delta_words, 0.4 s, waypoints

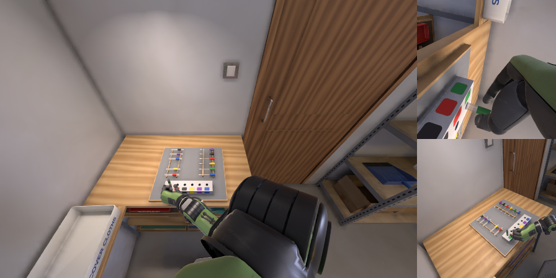R -191 671 341, -18 42 89, -98 -3 -19, 11, tips 15 29 124, 15 65 126, 7 44 74, -10 40 66. Base. Head -51 44. Camera 759, 0 69 72, 100 0 0

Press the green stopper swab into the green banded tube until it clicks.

R right 67 up 2 away 14 tipnear 21 cw 9 tipleft 5 open 1t500500500i500500500m500500500r500500499 B500500500
